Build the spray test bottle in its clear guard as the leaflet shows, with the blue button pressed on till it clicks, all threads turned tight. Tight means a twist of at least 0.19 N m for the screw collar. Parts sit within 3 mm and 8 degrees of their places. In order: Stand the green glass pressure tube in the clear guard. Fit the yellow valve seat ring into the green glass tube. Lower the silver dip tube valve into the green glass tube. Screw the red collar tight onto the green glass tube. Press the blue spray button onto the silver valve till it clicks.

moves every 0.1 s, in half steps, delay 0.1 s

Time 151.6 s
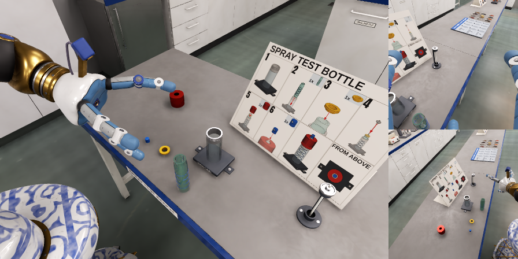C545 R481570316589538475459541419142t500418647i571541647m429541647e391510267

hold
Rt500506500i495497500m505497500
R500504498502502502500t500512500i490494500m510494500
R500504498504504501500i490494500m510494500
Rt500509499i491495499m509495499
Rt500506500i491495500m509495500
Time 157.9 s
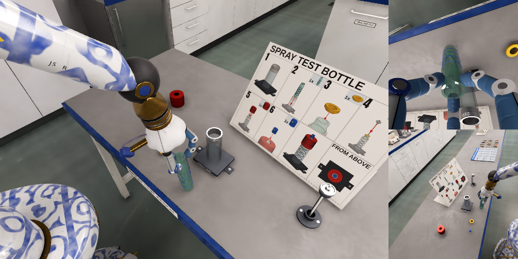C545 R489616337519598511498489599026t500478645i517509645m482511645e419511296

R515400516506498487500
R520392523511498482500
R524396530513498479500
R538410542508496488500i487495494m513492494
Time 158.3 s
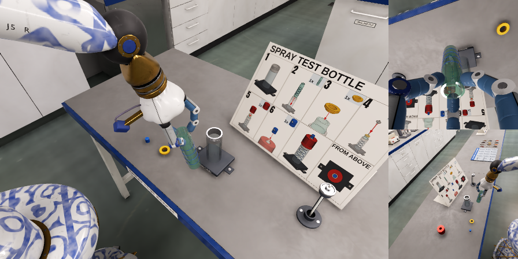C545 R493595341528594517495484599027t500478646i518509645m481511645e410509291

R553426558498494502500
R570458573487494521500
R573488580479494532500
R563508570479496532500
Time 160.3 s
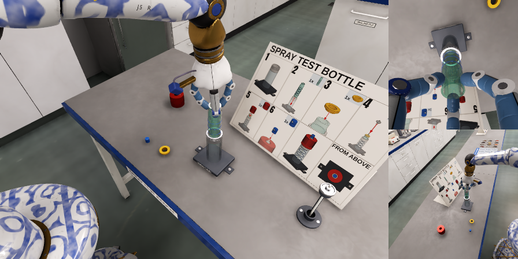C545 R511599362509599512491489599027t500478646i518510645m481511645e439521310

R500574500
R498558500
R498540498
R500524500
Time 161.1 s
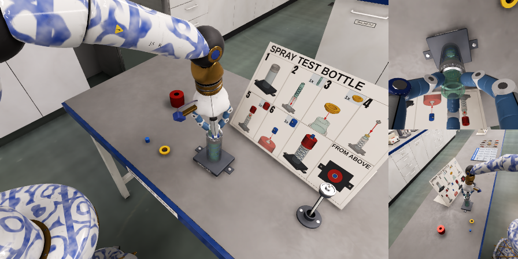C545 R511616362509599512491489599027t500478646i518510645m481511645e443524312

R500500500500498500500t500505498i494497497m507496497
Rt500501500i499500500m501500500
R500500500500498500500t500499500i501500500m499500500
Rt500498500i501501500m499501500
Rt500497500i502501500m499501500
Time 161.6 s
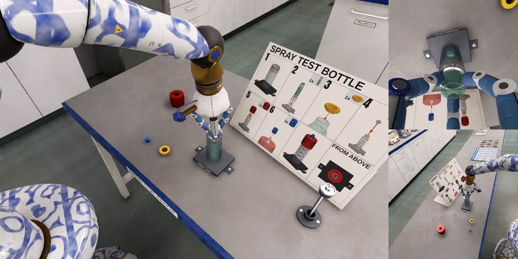C545 R511616362509599512490489599029t500478646i519511646m480512646e443524312

Rt500497500i502501500m498501500
Rt500491500i509505500m492505500
Rt500490500i510506500m491505500
Rt500491501i509505501
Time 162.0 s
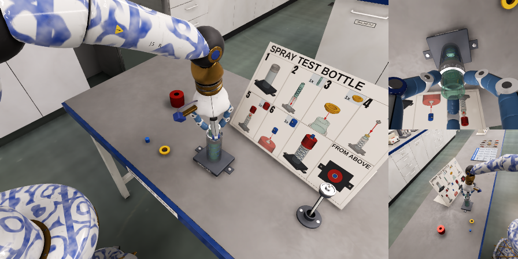C545 R511616362509599512490489599041t500471646i524513646m475514646e443524312

Ri505503501
R500494500t500497501i504502501m497502501
R500472500t500497500i503502500m497502501
R496450499502500498500
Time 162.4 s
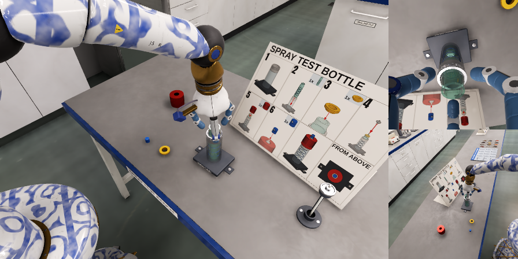C545 R511615362509599512490489599056t500464647i531518647m469518646e443524312

R478442500506496487500
R456452502512494476500
R436472503517490471500
R426494505517490471500
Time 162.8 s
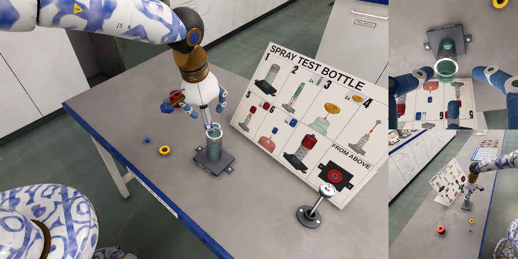C545 R506605362520596519486484598060t500462647i533519646m467519647e434518307

R418528507512488477500
R412558510506486487500
R416578509501486496500
R420582508498486500500
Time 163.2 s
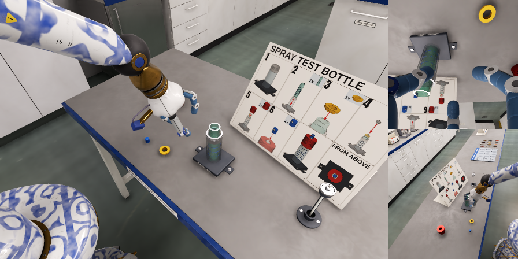C545 R489612364532590529474479594060t500462647i533519646m467519647e419511300

R422584508498486502500
R426580507499486504500
R440566505501488504500
R456548504500492502500
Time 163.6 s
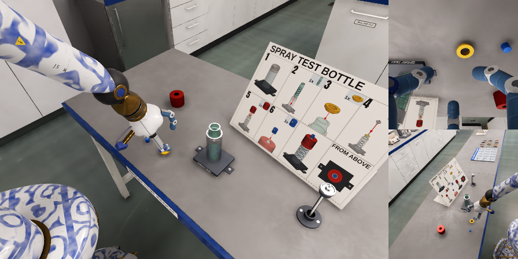C545 R473629366527591531465480592060t500462647i533519646m467519647e419512304

R474524503
hold
hold
hold
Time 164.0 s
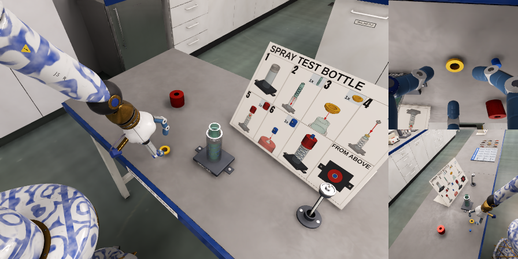C545 R468634366527591532463479591060t500462647i533519646m467519647e420513307

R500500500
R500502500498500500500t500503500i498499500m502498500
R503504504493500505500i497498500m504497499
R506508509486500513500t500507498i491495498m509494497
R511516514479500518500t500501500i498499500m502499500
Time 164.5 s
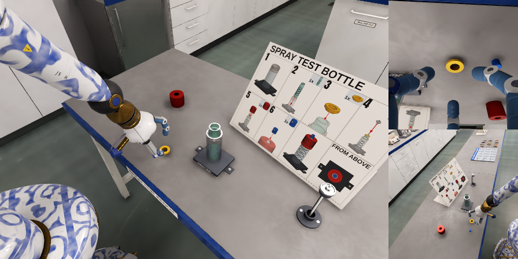C545 R469634366525592530463481591056t500464647i531518646m469518647e421513308

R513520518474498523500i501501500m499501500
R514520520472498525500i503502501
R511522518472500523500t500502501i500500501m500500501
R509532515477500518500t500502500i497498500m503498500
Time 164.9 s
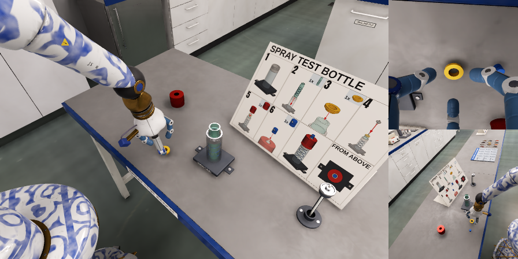C545 R471638369511599513465492593052t500465646i529517646m471517646e429519315

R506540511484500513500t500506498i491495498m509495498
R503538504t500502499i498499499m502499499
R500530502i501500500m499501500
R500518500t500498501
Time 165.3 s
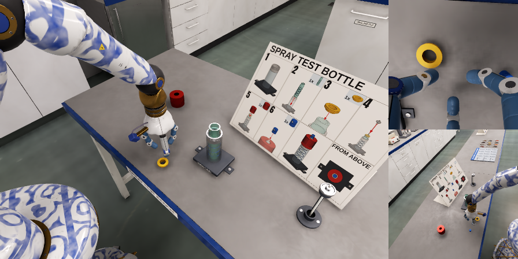C545 R472645371500600500465500594041t500470645i524514645m476514645e437526324

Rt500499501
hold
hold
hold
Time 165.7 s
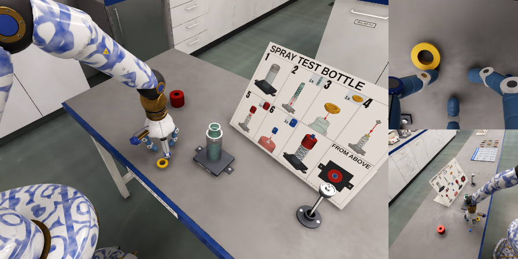C545 R472648371501600501465500594047t500468647i527515646m473516646e438527325

R500476500t500494500i506503501m494503501
R499454494t500497500i503502501m497502501
R500456464500506500500i502502500
R500478433500512500500t500503500i497499500m503498500
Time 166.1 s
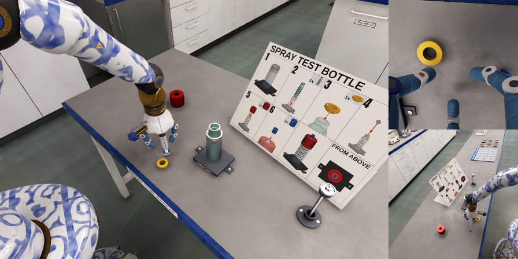C545 R472642370501600501465499594055t500465647i531517647m470518647e436525322

R500508433500512502500t500503499i495497498m505497498
R497530452498508502500t500502500i498499500m502499500
R500538478498504500500t500504499i496497499m505497499
R499530492t500508498i491495497m509495497
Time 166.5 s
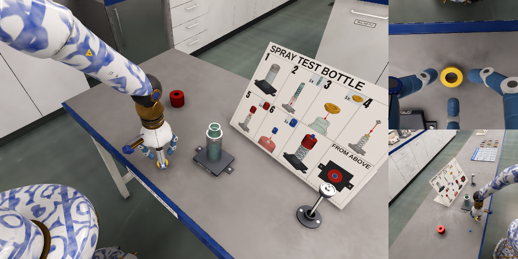C545 R472645358500600501472499596048t500467646i527516646m473516646e435522316

R498518498t500500501i501500500m499500500
R500506500t500498501i503502501
hold
Rt500498500
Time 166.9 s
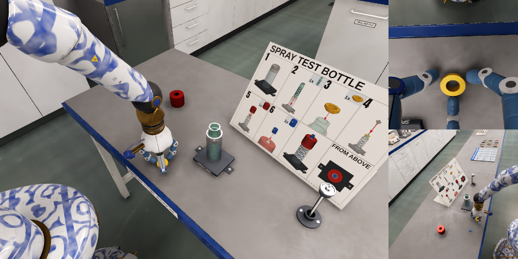C545 R472648358501600501473500596045t500469647i526515646m474515646e436523318

R500500500t500502500i499499501m501500501
Rt500504499i496498499m504498499
R500502500t500502500i499499500m501499500
Rt500505500i496498500m504498500
Ri497498501
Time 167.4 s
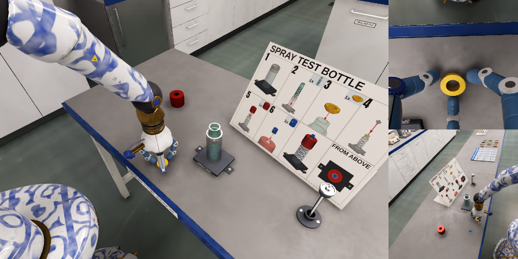C545 R472648358501600501473500596042t500471646i525514646m475514646e437523318

Rt500504500
Rt500504500i496498500m504498500
Rt500504500i495497500m504498500
Rt500504500i495497500m504498500
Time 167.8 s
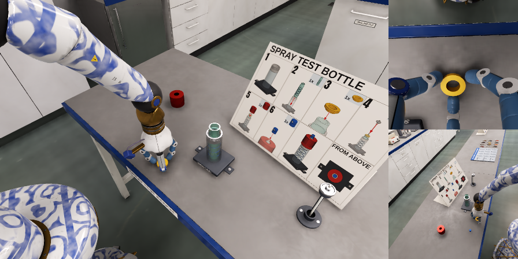C545 R471648358500600501473499596036t500476646i523513647m478513646e437523318

Rt500502500i495497500m504497500
Rt500502499i496498498m503498498
Rt500505498i493496497m506496497
hold
hold
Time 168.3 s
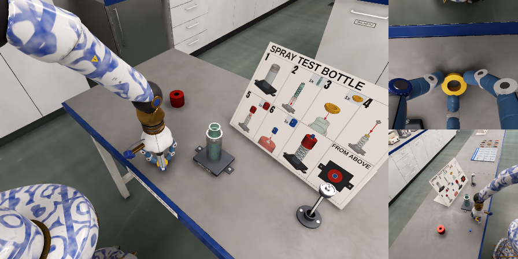C545 R472648358500600501473499596030t500478647i521512647m480512646e437523318

R502480500
R508454499502502498500
R522430500508504490500
R541420501515506483500
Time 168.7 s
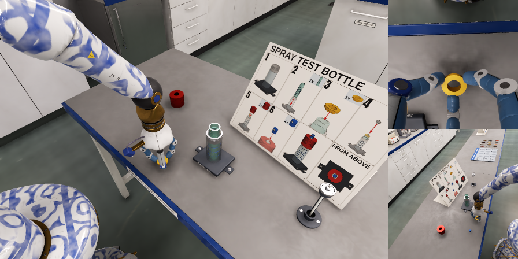C545 R472644358501600501473499596030t500478646i521512646m480512646e435521316

R553418503522508476500
R560418504527508469500
R562418503529508466500
R563420503525510469500
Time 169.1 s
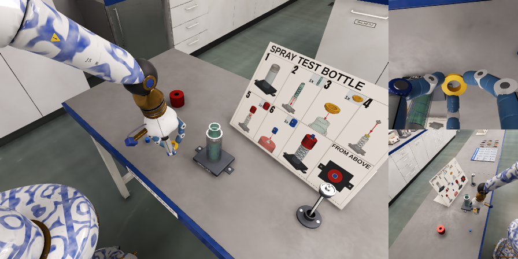C545 R483627359518597515477489597030t500478646i521512646m480512646e426515306

R566418504510510486500
R568420506495510505500
R577436509489510516500
R583456508489510518500
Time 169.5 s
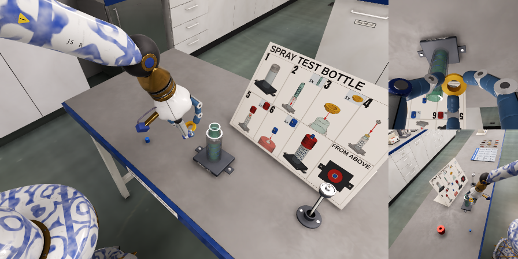C545 R496609360529593522482483597030t500478646i521512646m480511646e423513302

R572484507491510518500
R552506505492508514500
R527512503495504507500
hold
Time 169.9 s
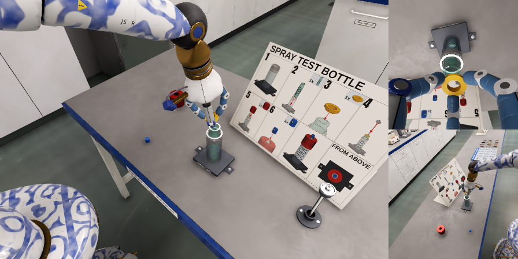C545 R510605361518597513491488599030t500478646i521512646m480511646e436519308

R500500500
hold
hold
R500508500500500498500
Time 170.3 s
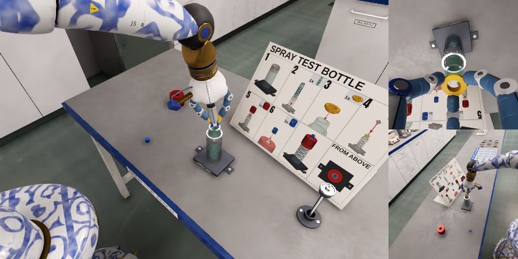C545 R512605361518598512491489599030t500478646i521512646m480511646e437520309

R502516502
R502522502
R502522502500500498500
R500518500
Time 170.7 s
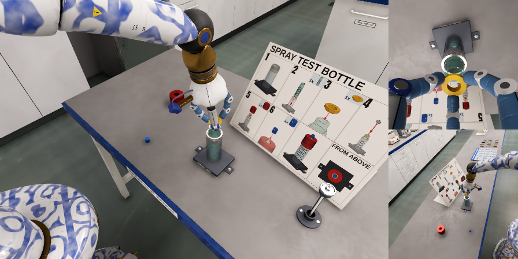C545 R512608362518598512491489599030t500478646i521512646m480511646e438521310

R500512500
R500508500
R498504500
R496502499
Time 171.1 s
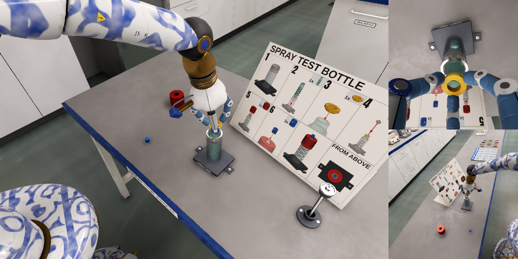C545 R512611362519597512491490599030t500478646i521512646m480511646e438521310

R495502497498500502500
R498504498494500509500
R502504502487500519500i495496498m506497498
R507504505484500523500
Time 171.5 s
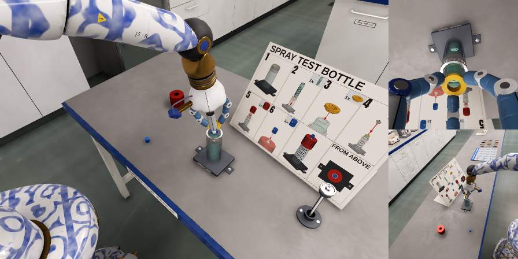C545 R511612361517598510491491599030t500478646i521512646m480511646e439522311

R507504505484500523500
R505504503490500514500
hold
hold
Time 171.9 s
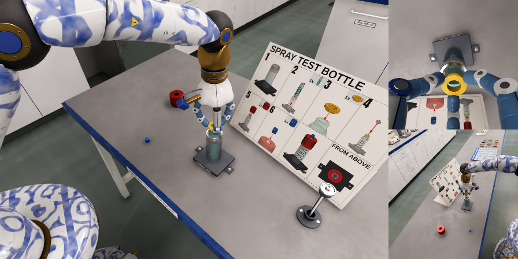C545 R512613362502600500492500600030t500478646i521511646m480512646e447529316

Rt500504498i496498498m504498498
R502500500500498500500t500501500i499499500m501499500
Rt500499500i501500500m499500500
Rt500498500i501500500m499501500
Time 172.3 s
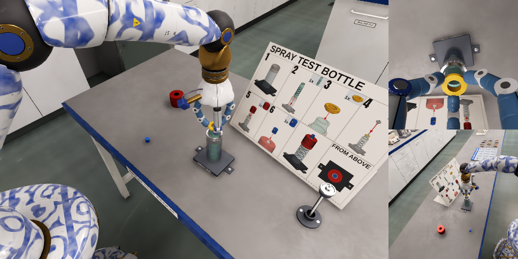C545 R512613362502600500491500600031t500478647i522512647m480512647e447529316

Rt500498500i502501500m498501500
Rt500497500i502501500m498501500
Rt500494500i505503500m495503500
Rt500489500i509506500m491505500
Rt500489500m491505500
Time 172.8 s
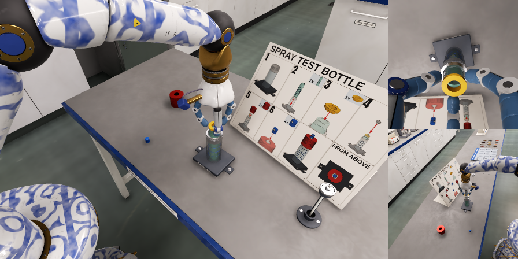C545 R512613362502600500491500600040t500472647i525513647m476514647e447529316

hold
hold
R500472498
R501444494
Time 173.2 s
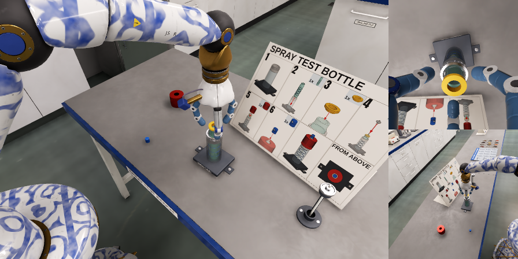C545 R512612362502600500491500600058t500463647i532518647m469518647e447529316

R507422472503506493500
R517422448504514487500
R524446419507520481500
R529478401508522474500
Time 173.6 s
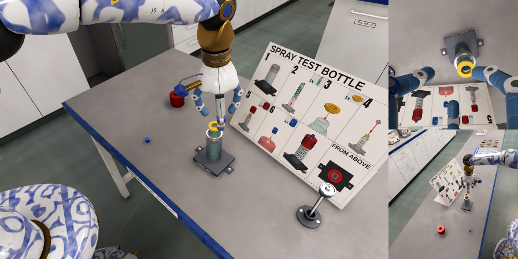C545 R515597355509600502497498600058t500463647i532518647m468518647e443524311

R533500388511524472500
R533508388512526474500
R533512388514526473500
R532512395514524473500
